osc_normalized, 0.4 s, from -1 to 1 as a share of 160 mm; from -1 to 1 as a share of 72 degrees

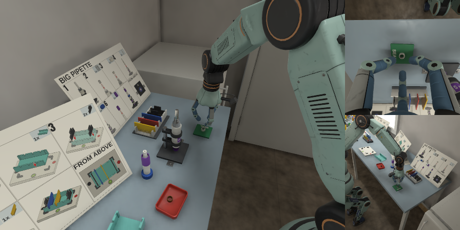R 290 -411 71, 3 -1 -100, 55 83 1, 34, tips 0 -25 147, 22 12 147, -21 13 146. Camera 246 235 574, 22 -77 -61, -96 -28 1

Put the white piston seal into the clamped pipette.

[0.013, -0.025, -0.094, 0.014, 0.014, -0.010, 0.52, 0.000, 0.000, 0.000, 0.000, 0.000, 0.000, 0.000, 0.000, 0.000]
